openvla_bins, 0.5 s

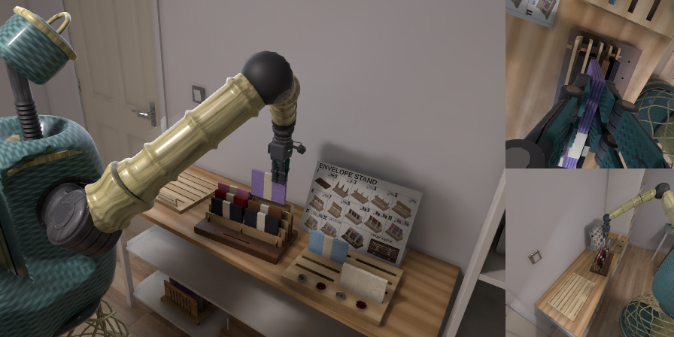R 101 34 1418, -3 89 45, -50 38 -78, 12. Base. Camera 1744, 3 -89 -45

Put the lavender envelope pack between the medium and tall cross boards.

128 139 134 128 128 128 0 128 128 128
